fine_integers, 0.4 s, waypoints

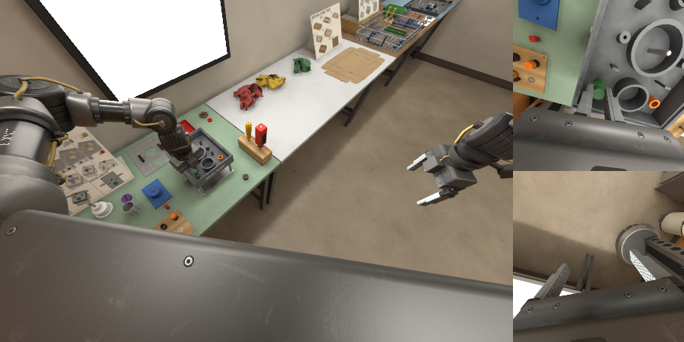R 420 -440 1127, 0 0 -100, -100 6 0, 110. L 452 324 968, 1 0 -100, 87 -50 1, 20. Base. Camera 118 10 1590, 51 8 -86, 15 -99 0
41952,-44014,112737,21468,-22886,-38,11000,45157,32445,96759,27110,15725,61,1956,0,0,0

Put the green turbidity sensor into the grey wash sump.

41946,-44048,112724,21580,-22803,-41,11000,45157,32445,95159,27129,15855,26,27,-1,1,1
